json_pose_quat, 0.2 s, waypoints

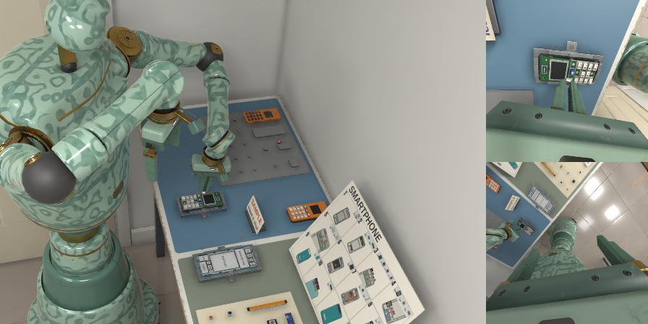R 348 -138 510, 0 0 -100, 0 -100 0, 110. L 322 213 64, -16 -5 -99, -87 -47 17, 7. Base. Camera 761 -1053 1465, -18 70 -69, 95 31 7
{"right": {"position": [0.348, -0.138, 0.510], "rotation": [0.001, 1.000, 0.001, -0.002], "gripper": 0.110}, "left": {"position": [0.322, 0.213, 0.064], "rotation": [0.065, 0.856, -0.509, -0.056], "gripper": 0.007}, "base": [0.000, 0.000, 0.000]}

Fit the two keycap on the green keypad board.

{"right": {"position": [0.347, -0.138, 0.510]}, "left": {"position": [0.324, 0.199, 0.061], "rotation": [0.072, 0.847, -0.525, -0.052]}}
